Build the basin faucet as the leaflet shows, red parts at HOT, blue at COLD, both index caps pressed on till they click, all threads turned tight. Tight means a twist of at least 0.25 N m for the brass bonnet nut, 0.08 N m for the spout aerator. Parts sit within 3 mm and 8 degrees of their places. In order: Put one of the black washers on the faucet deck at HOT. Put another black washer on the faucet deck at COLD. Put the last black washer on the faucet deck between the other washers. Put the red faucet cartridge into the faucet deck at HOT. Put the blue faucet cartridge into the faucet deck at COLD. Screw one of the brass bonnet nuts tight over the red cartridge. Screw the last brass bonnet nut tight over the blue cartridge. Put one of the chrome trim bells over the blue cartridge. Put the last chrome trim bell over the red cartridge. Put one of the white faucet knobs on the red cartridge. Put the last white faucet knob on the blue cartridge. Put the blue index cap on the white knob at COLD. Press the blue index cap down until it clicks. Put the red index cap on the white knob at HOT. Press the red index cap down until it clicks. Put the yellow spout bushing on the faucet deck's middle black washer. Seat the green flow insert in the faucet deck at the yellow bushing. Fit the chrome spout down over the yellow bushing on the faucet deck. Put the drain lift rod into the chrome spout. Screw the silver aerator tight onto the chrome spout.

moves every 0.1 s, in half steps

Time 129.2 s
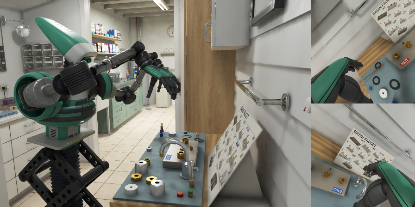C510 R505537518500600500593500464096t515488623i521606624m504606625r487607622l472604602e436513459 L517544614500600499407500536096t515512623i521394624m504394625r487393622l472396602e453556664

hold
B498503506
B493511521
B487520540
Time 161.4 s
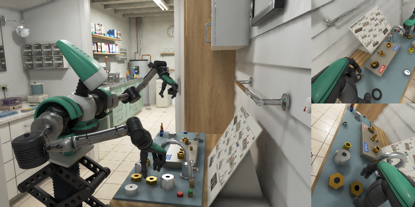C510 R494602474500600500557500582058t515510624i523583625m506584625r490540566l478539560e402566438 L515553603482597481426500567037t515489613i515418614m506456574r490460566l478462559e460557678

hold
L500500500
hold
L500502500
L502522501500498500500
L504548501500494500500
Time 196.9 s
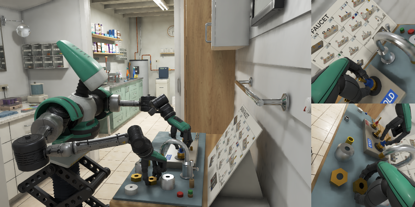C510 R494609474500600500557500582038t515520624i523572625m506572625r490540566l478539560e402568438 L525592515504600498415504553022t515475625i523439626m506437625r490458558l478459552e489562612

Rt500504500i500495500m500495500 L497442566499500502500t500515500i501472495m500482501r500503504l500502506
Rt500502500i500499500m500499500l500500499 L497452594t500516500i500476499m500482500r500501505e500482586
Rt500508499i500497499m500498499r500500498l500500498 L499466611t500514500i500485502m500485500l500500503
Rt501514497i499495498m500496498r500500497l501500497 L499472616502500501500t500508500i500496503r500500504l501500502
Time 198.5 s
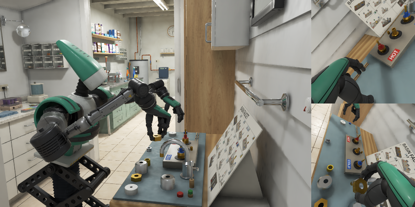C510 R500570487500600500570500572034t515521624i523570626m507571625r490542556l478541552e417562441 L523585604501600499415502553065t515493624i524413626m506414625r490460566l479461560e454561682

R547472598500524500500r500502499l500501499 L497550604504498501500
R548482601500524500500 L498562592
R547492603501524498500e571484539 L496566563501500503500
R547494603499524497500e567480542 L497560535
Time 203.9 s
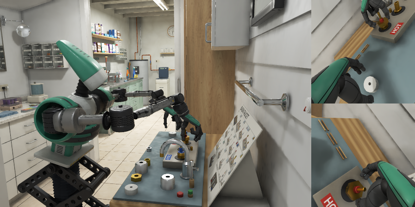C510 R541599562486599497597514520055t509510624i524580626m507579626r490540566l478539559e465556497 L522601621500600500415500553065t515493624i524413626m506414625r490460566l479461560e437559689

R485498543t505499501e502492522
R501498546500498500500t506503501e505492541
R521498539500498500500t506506500e505494552
R533502526500496500500t504507500
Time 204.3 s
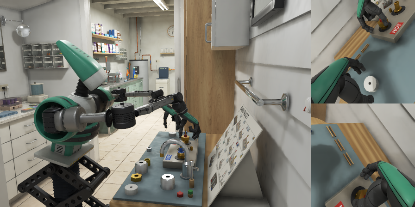C510 R542598570486599497596514522058t515507625i524580626m507579626r490540566l478539559e466555504 L522601621500600500415500553065t515493624i524413626m506414625r490460566l479461560e437559689

R541500506t503508499
R542500487500496500500t500509499
R532500468t498508499
R519500454t495505500
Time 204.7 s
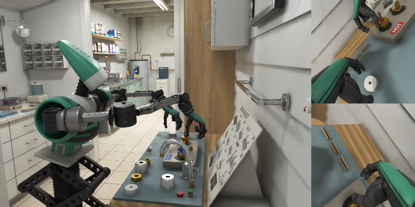C510 R549598568486599497596514524046t522519623i524580626m507579626r490540566l478539559e467556511 L522601622500600500415500553065t515493624i524413626m506414625r490460566l479461560e437559689

R499500448500498500500t492501500
R481502451500496500500t490495501
R463504468500494500500t491489501
R452502490t495485501
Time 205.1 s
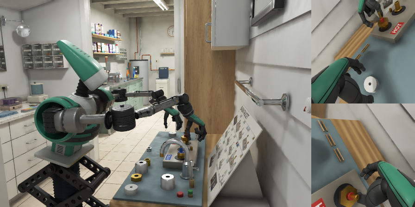C510 R546598560486599496595514526044t510521623i524580626m506579626r490540566l478539559e466556501 L523601621500600500415500553065t515493624i524413626m506414625r490460566l479461560e437559689

R455500516500496500500t500486501
R463500535t503489501e499494493
R478500545500496500500t505493501e502492516
R495498550t507499501
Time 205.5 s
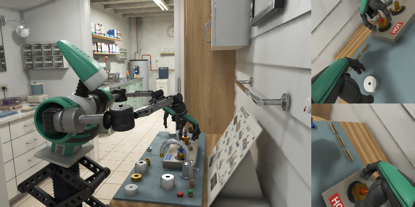C510 R540599566487599496595514529060t510505624i524580626m506579626r490540566l478539559e466556499 L522601621500600500415500553065t515493624i524413626m506414625r490460566l479461560e437559689

R515498543500496500500t508503501
R529500531t507507500
R539500509500498500500t504509500
R540500490500498500500t501510500
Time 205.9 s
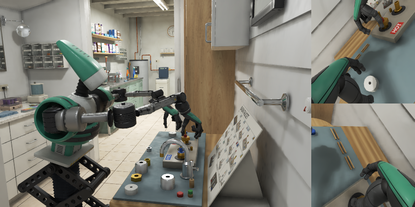C510 R546598572486599496594514530057t520508624i524580626m507579626r490540566l478539559e467556509 L522601622500600500415500553065t515493624i524413626m506414625r490460566l479461560e437559689

R533500470500496500500t498510500
R522500455t495508499
R504502446t491504499
R486502449500496500500t488497500
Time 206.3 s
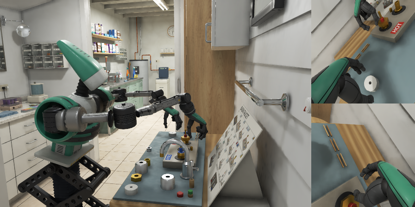C510 R550598564487599495594514532038t519526622i524580626m506579626r490540566l478539559e467556508 L523601622500600500415500553065t515493624i524413626m506414625r490460566l479461560e437559689

R467502465t489491501
R454502486500496500500t494486502e493500441
R452500511500496500500t498487501e492496460
R458500531500496500500t502488501
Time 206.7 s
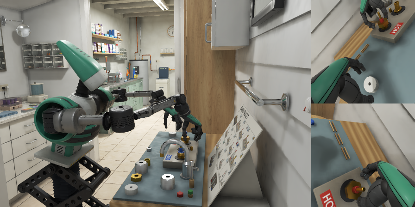C510 R542598562487599495593514534052t507513624i524580626m507579626r490540566l478539559e466557497 L522601621500600500415500553065t515493624i524413626m506414625r490460566l479461560e438559689

R474498543500496500500t505492501
R491500550t508497501
R513500544500498500500t509502501
R527500535500498500500t507506500
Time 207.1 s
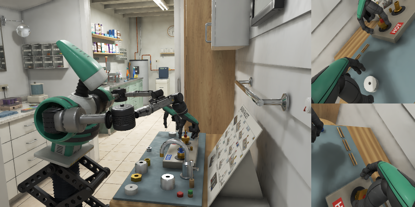C510 R541598571487599495592514536061t515504625i524580626m506579626r490540566l478539559e466557503 L522601621500600500415500553065t515493624i524413626m506414625r490460566l479461560e437559689

R540500514500496500500t505508500
R542500493t501510500
R537500472500498500500t499510500
R525500458500496500500t495508499
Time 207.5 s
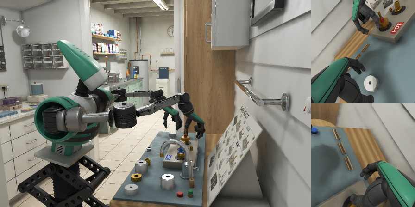C510 R549598570487599495591514538048t525516624i524580626m507579626r490540566l478539559e467557511 L522601622500600500415500553065t515493624i524413626m506414625r490460566l479461560e437559689

R507500449t491504499
R488502448t488498500
R469502458500496500500t486491501
R455504471501496498500t484483502
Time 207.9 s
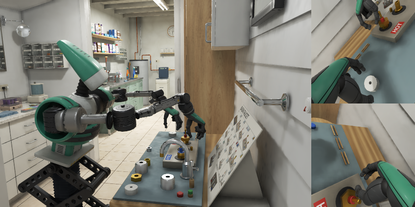C510 R547597564488599495591513540026t522538619i524580626m506579626r490540566l478539559e466557503 L523601622500600500415500552065t515493624i524413626m506414625r490460566l479461560e437559689

R443504486505496487500t483473504
R434502499510496476500t485462505
R439500502508496480500t487451505
Rt488443504
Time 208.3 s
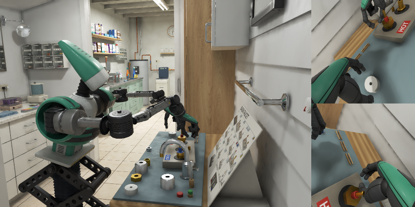C510 R540597565499600501591500542021t518543618i524580626m507579626r490540566l478539559e464560489 L523601622500600500415500553065t515493624i524413626m506414625r490460566l479461560e438559689

Rt488439501
hold
Rt487443499
R487508489t488444499
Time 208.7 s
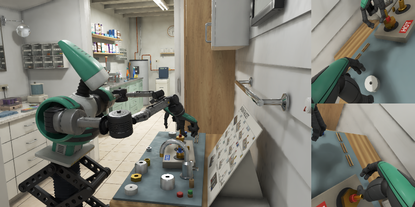C510 R540596566500600502591499542027t517538621i524580626m506579626r490540566l478539559e463560489 L523601622500600500415500553065t515493624i524413626m506414625r490460566l479461560e437559689

R503508497t489446499
R521508506t490450499
R532508513t491456497
R526506500497494501500t493466496
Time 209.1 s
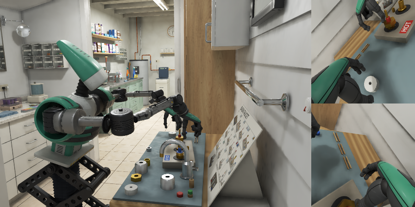C510 R545597568499600500591501542064t507501624i524580626m506579626r490540566l478539559e465560496 L522601621500600500415500553065t515493624i524413626m506414625r490460566l479461560e437559689

R506500479500486500500t499484497
R484498464501482498500t504500499
R466498461501480498500t506517503
R453500473500478500500t506520503
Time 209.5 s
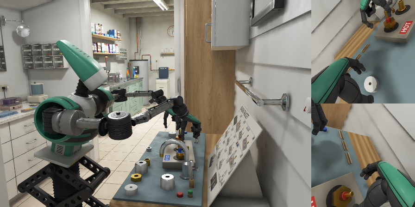C510 R542597562500600500585500553063t512502623i524580626m506579626r490540566l478539559e464562490 L522601621500600500415500553065t515493624i524413626m506414625r490460566l479461560e437559689

R444500489499478502500t504516502e481504450
R445500508499482502500e487500467
R451500526500486500500t501504500e494500487
R467500528
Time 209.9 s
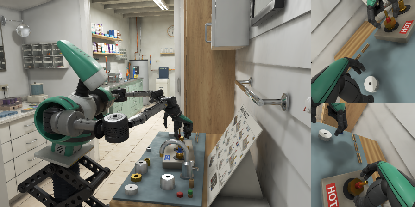C510 R531597564500600500578500563051t515514624i524580626m507579626r490540566l478539559e461562483 L522601621500600500415500553065t515493624i524413626m506414625r490460566l479461560e437559689

R484500517
hold
hold
hold
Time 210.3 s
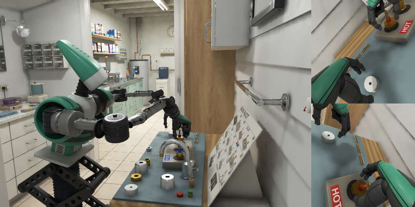C510 R531597565500600500578500563051t515514625i524580626m506579626r490540566l478539559e461562484 L522601621500600500415500553065t515493624i524413626m506414625r490460566l479461560e437559689

R494500498500504500500t500503500i500497500m500497500
R491500496500508500500t500505500i500495500m500495500
Ri500495500m500494500
R499500497500504500500t500504500i500494500m500494500
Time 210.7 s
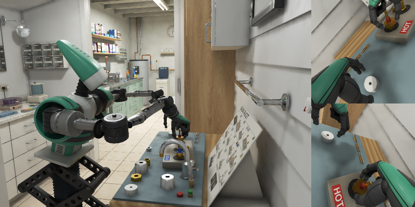C510 R529597565500600500580500560041t515518625i524575626m506574626r490540566l478539559e461562483 L522601621500600500415500553065t515493624i524413626m506414625r490460566l479461560e437559689

Rt500504500i500494500m500494500
Rt500504500i500494500m500494500
Rt500499500i500494500m500499500
Rt500507499i500496499m500496499
Rt502521495i499490497m499490496r500500498l501500498
Rt503534489i498485495m499484493r500500497
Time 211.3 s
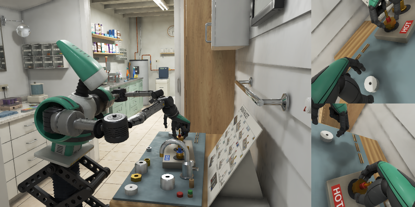C510 R530597565500600500580500560034t515521624i524569625m506570625r490540565l479539558e461562483 L522601621500600500415500553065t515493624i524413626m506414625r490460566l479461560e437559689

Rt503536488i498483495m499483493l501500497
Rt504536487i498482494m499482493r500500497
Rr500500497l500500498
Rr500500497l500500498
Rr500500497l500500498
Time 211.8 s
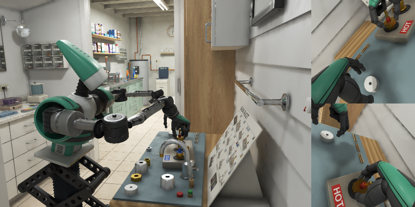C510 R529597565500600500580500560033t515522624i524569625m506569625r490540561l479540555e461562483 L522601621500600500415500553065t515493624i524413626m506414625r490460566l479461560e437559689

R498498499
Rr500501497l500501498
hold
hold
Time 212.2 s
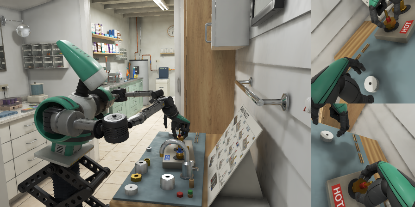C510 R529597565500600500580500560033t515522624i524569625m506570625r490541557l479540553e461562483 L522601621500600500415500553065t515493624i524413626m506414625r490460566l479461560e437559689

R500498500500516500500r499501499l500501498
R500498500500532500500
R500496500500542500500
R501496498500544500500i497482495r500501499
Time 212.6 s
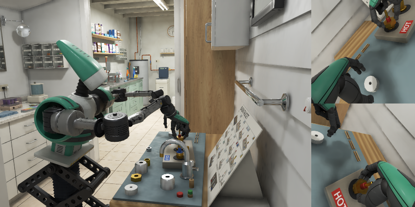C510 R529598565500600500591500542032t509522624i525568625m507571626r490542557l478541551e461561484 L522601622500600500415500553065t515493624i524413626m506414625r490460566l479461560e437559689

R501496496500544500500
R500496496498542499500t512535488i497484495m499479492r500501499e507482516
R500496494498534499500t514536488
R498498499500490500500
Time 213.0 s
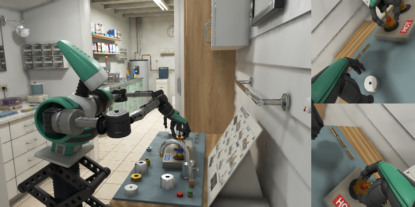C510 R529598565500600500598500520032t507522624i525566625m508571626r490543556l478541551e463559487 L522601622500600500415500553065t515493624i524413626m506414625r490460566l479461560e437559689

Rt517536487
hold
hold
hold
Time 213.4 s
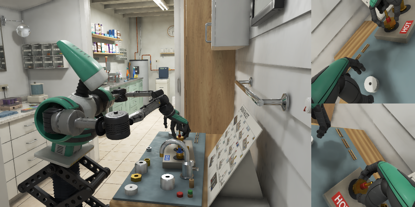C510 R529598565500600500595500530033t510522624i524567625m508571626r490543556l478541551e462560485 L523601621500600500415500553065t515493624i524413626m506414625r490460566l479461560e437559689

R498500499t509523494i498490497m498487495
R498502499t502504500i500498500m500498500
R498500499t500499500i500501500m500501500
Rt500499500i500501500m500501500
R498496499t501498500i500502500m500501500
R500488500t501498500i500502500m500502500
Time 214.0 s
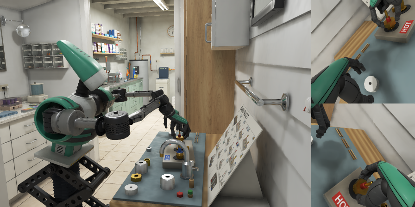C510 R529598565500600500595500530038t510519624i525570625m508574626r490543556l478541551e462560485 L522601621500600500415500553065t515493624i524413626m506414625r490460566l479461560e437559689

R500462500t502494500i500507500m500506500r500499502l500499501
R499436497500502500500t503491500i499512500m499511499r500499504l500499503
R490424483500516500500t503491500i499511500m499509499r500497505l501498506
R477426465500530500500t503495500m499504499r500499506
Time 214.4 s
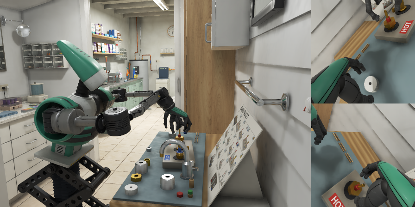C510 R529587564500600500597500526056t513511624i524581626m507583625r490541560l478540554e462555485 L522601621500600500415500553065t515493624i524413626m506414625r490460566l479461560e437559689

R466440445500538500500
R459456430500540500500t501500500i500501500r500501503l500500502
R453470419500540500500r500500502l500500502e471480448
R448478415499540502500r500500502e466482444
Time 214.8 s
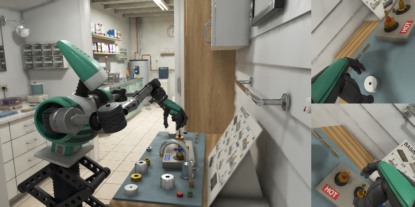C510 R521578551500600501600500499059t515509624i524583626m507584625r490541564l478539558e458551477 L522601621500600500415500553065t515493624i524413626m506414625r490460566l479461560e437559689

R445484411499540502500l500500502e463486442
R444492409499540502500r500500501
R445496405499540502500
R443500404499542502500
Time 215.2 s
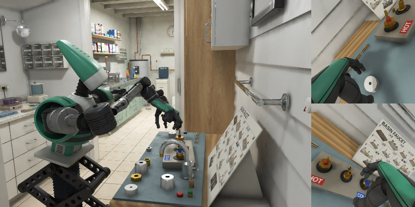C510 R510575533500600501596500472059t515509624i524583626m507584625r490541566l478539560e450549465 L522601621500600500415500553065t515493624i524413626m506414625r490460566l479461560e437559689

R442506404497542501500e445488444
R442510404497540501500e436476444
R442514404497540501500e426472443
R443520406499540502500e431490451
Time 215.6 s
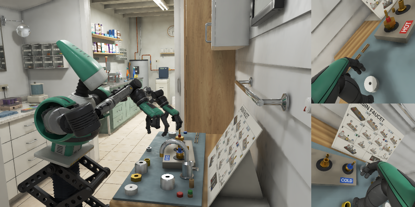C510 R498577514501600500584500446059t515509624i524583626m507584625r490541566l478539560e437546454 L522601621500600500415500553065t515493624i524413626m506414625r490460566l479461560e437559689

R445524407499540502500e433504456
R444534409499540504500e433518456
R445540411499540502500
R447548417499540502500
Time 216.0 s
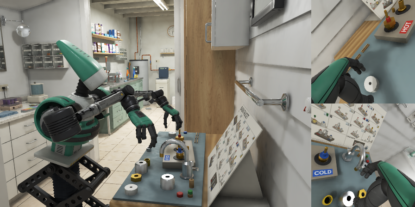C510 R487583496500600500566500425059t515509624i524583626m507584625r490541566l478539560e423549445 L522601621500600500415500553065t515493624i524413626m506414625r490460566l479461560e437559689

R453558423499540502500
R461568435499538502500
R472570457499532502500
R484562476497524501500
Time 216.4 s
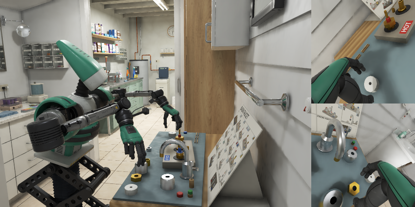C510 R479596483500600501544501410059t515509624i524584626m507584625r490541566l478539560e413555441 L522601621500600500415500553065t515493624i524413626m506414625r490460566l479461560e437559689

R493538491
R499514497500504500500
hold
hold
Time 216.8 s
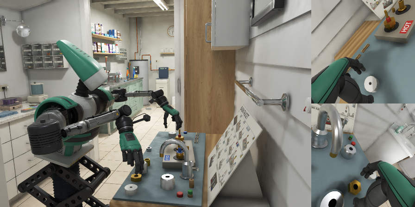C510 R478601481499600500539501408059t515509624i524584626m507584625r490541566l478539560e413557440 L522601621500600500415500553065t515493624i524413626m506414625r490460566l479461560e437559689

hold
R502514501498498499500t500506500i500495500m499495500
R504530500
R504538500i500495500m500495500e499506497
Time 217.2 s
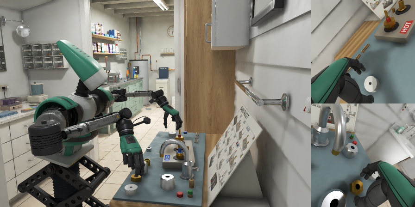C510 R478605481500600499540500408050t515514624i524579626m506580625r490541566l478539560e413558440 L522601621500600500415500553065t515493624i524413626m506414625r490460566l479461560e437559689

R503534499501498498500t500504500i500495500m500495500e499504502
R500524500t500504500i500495500m500495500
R498518499t500504500i500494500m500495500
R500508500t500504500i500494500m500495500
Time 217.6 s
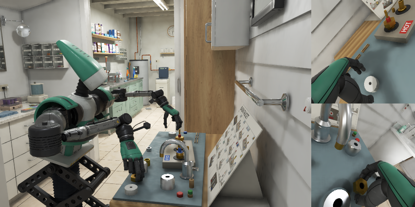C510 R479610481500600500541500409040t515519624i524573626m506574625r490541566l478539560e413559440 L522601621500600500415500553065t515493624i524413626m506414625r490460566l479461560e437559689

Rt500504500i500494500m500495500
Rt500504500i500494500m500495500
Rt500501500i500498500m500499500
Rt501507499i499497499m500499499r500500499l501500499
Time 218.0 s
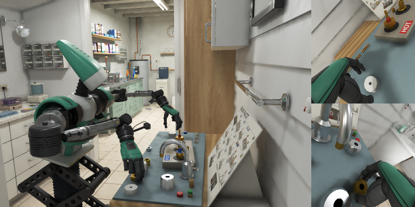C510 R479610481500600500541500409037t515519625i524570626m506571625r490541566l478539560e413559440 L522601621500600500415500553065t515493624i524413626m506414625r490460566l479461560e437559689

Rt501513497i499495498m500496498r500500497l501500497
Rt502516497i499493498m500494498
R500494500t501514497r500500497l501500497
R501470503500496500500t501514497i499491498m500493498r500500497l501500497
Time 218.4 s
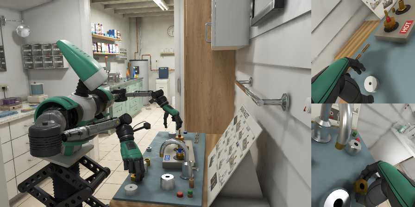C510 R479609481500600500541500409034t515521624i524570625m506571625r490540562l479539556e413559440 L522601621500600500415500553065t515493624i524413626m506414625r490460566l479461560e437559689

R503444510500490500500
R507428526500478500500r500500497l500500498
R513426544500466500500l500500498
R522428558499460502500r500501497l500500498
